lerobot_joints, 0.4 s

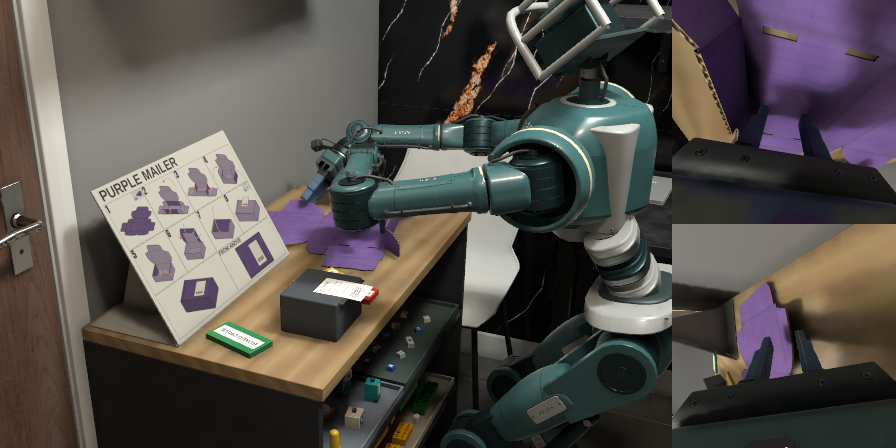R joints 72 15 -65 42 -76 57 3, 685 -46 814, 29 71 -64, 24 -70 -67, 32. L joints 80 28 -87 96 -96 64 -7, 484 2 798, 12 -41 -91, 96 28 0, 43. Torso joints 269. Base. Camera -313 1514 1489, 47 -80 -37, -86 -51 -1
{"right_j1.pos": 71.9, "right_j2.pos": 15.3, "right_j3.pos": -65.2, "right_j4.pos": 42.0, "right_j5.pos": -76.0, "right_j6.pos": 56.6, "right_j7.pos": 3.2, "right_grip.pos": 29, "left_j1.pos": 80.1, "left_j2.pos": 28.0, "left_j3.pos": -87.5, "left_j4.pos": 95.9, "left_j5.pos": -96.1, "left_j6.pos": 63.9, "left_j7.pos": -6.7, "left_grip.pos": 40, "t1.pos": 268.8, "forward.pos": 0.0, "left.pos": 0.0, "turn_left.pos": 0.0}

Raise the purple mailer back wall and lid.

{"right_j1.pos": 71.7, "right_j2.pos": 15.1, "right_j3.pos": -65.9, "right_j4.pos": 43.7, "right_j5.pos": -76.7, "right_j6.pos": 55.5, "right_j7.pos": 5.4, "right_grip.pos": 29, "left_j1.pos": 80.0, "left_j2.pos": 27.9, "left_j3.pos": -87.6, "left_j4.pos": 95.8, "left_j5.pos": -96.1, "left_j6.pos": 63.9, "left_j7.pos": -7.0, "left_grip.pos": 40, "t1.pos": 268.7, "forward.pos": 0.1, "left.pos": 0.0, "turn_left.pos": 0.0}
